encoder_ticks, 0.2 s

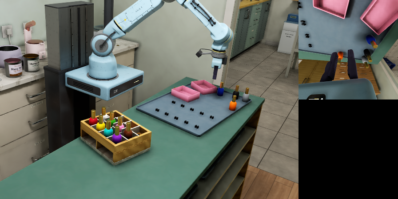R joints -31 42 -23 87 1 64 -34, 608 166 1020, 0 0 -100, -32 95 -1, 26. Torso joints 580. Base. Camera 1105 -1252 1524, -47 78 -41, 84 54 7
1691,2528,1781,3037,2063,2779,1667,26,580,0,0,2048

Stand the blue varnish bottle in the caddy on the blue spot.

1651,2558,1788,2978,2058,2812,1663,26,580,0,0,2048
